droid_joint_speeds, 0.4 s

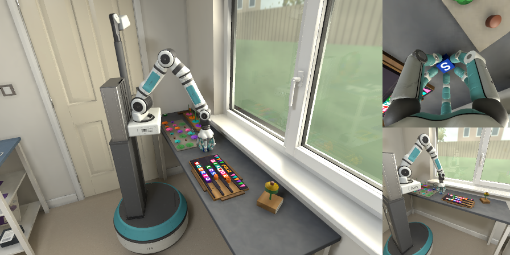R joints 18 30 124 0 26 -25, 464 -126 22, 0 0 -100, 99 12 0, 39, tips 0 -28 147, 26 -8 146, 16 22 146, -16 22 147, -27 -9 147. Torso joints 647. Base. Camera 274 -1388 776, 7 90 -42, 99 -10 -6

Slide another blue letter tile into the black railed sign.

[0.00, 0.02, 0.01, -0.01, -0.04, -0.01, 0.78, 0.000, 0.010, 0.000, -0.007, 0.002, 0.000, -0.004, -0.004, -0.001, 0.005, -0.008, 0.000, 0.008, 0.001, 0.000, 0.000, 0.000, 0.000, 0.000]
